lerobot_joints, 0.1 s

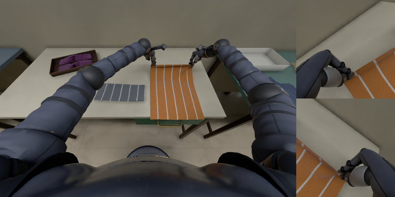R joints 66 40 -57 58 73 -56 4, 718 -314 927, -3 17 -99, 99 16 0, 0, tips 14 43 124, 26 48 125, 6 51 126, -10 43 56, -22 42 51. L joints 75 3 -74 48 52 -56 45, 727 -40 927, -2 -18 -98, -99 12 0, 0, tips 16 -45 124, 26 -46 124, 7 -50 127, -10 -43 56, -22 -42 51. Torso joints 705. Base. Head 0 57. Camera 121 0 1403, 54 0 -84, 0 -100 0
{"right_j1.pos": 65.7, "right_j2.pos": 39.9, "right_j3.pos": -57.3, "right_j4.pos": 57.9, "right_j5.pos": 73.2, "right_j6.pos": -56.1, "right_j7.pos": 3.8, "right_grip.pos": 0, "right_thumb_x.pos": 14.1, "right_thumb_y.pos": 43.0, "right_thumb_z.pos": 124.4, "right_index_x.pos": 25.7, "right_index_y.pos": 47.6, "right_index_z.pos": 124.9, "right_middle_x.pos": 6.0, "right_middle_y.pos": 51.1, "right_middle_z.pos": 125.7, "right_ring_x.pos": -10.4, "right_ring_y.pos": 43.3, "right_ring_z.pos": 55.6, "right_little_x.pos": -22.0, "right_little_y.pos": 41.9, "right_little_z.pos": 51.0, "left_j1.pos": 74.6, "left_j2.pos": 2.5, "left_j3.pos": -74.4, "left_j4.pos": 47.9, "left_j5.pos": 51.7, "left_j6.pos": -55.7, "left_j7.pos": 45.0, "left_grip.pos": 0, "left_thumb_x.pos": 15.7, "left_thumb_y.pos": -45.2, "left_thumb_z.pos": 124.2, "left_index_x.pos": 25.7, "left_index_y.pos": -46.1, "left_index_z.pos": 124.4, "left_middle_x.pos": 7.0, "left_middle_y.pos": -50.0, "left_middle_z.pos": 127.3, "left_ring_x.pos": -10.1, "left_ring_y.pos": -42.6, "left_ring_z.pos": 55.9, "left_little_x.pos": -21.8, "left_little_y.pos": -41.5, "left_little_z.pos": 51.1, "t1.pos": 705.4, "forward.pos": 0.0, "left.pos": 0.0, "turn_left.pos": 0.0, "pan.pos": 0.0, "tilt.pos": 57.3}

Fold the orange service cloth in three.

{"right_j1.pos": 65.4, "right_j2.pos": 42.8, "right_j3.pos": -58.3, "right_j4.pos": 62.9, "right_j5.pos": 73.3, "right_j6.pos": -56.5, "right_j7.pos": 6.7, "right_grip.pos": 0, "right_thumb_x.pos": 18.3, "right_thumb_y.pos": 72.0, "right_thumb_z.pos": 109.9, "right_index_x.pos": 19.3, "right_index_y.pos": 35.1, "right_index_z.pos": 119.5, "right_middle_x.pos": 4.7, "right_middle_y.pos": 36.4, "right_middle_z.pos": 116.9, "right_ring_x.pos": -10.6, "right_ring_y.pos": 43.0, "right_ring_z.pos": 55.6, "right_little_x.pos": -21.3, "right_little_y.pos": 41.0, "right_little_z.pos": 51.7, "left_j1.pos": 74.3, "left_j2.pos": 5.2, "left_j3.pos": -74.7, "left_j4.pos": 54.7, "left_j5.pos": 50.2, "left_j6.pos": -58.4, "left_j7.pos": 48.7, "left_grip.pos": 0, "left_thumb_x.pos": 18.5, "left_thumb_y.pos": -71.8, "left_thumb_z.pos": 110.6, "left_index_x.pos": 19.1, "left_index_y.pos": -35.6, "left_index_z.pos": 119.4, "left_middle_x.pos": 4.3, "left_middle_y.pos": -32.6, "left_middle_z.pos": 117.2, "left_ring_x.pos": -10.2, "left_ring_y.pos": -42.8, "left_ring_z.pos": 55.6, "left_little_x.pos": -21.1, "left_little_y.pos": -40.7, "left_little_z.pos": 51.8, "t1.pos": 704.8, "forward.pos": -0.2, "left.pos": 0.0, "turn_left.pos": 0.0, "pan.pos": 0.0, "tilt.pos": 57.3}
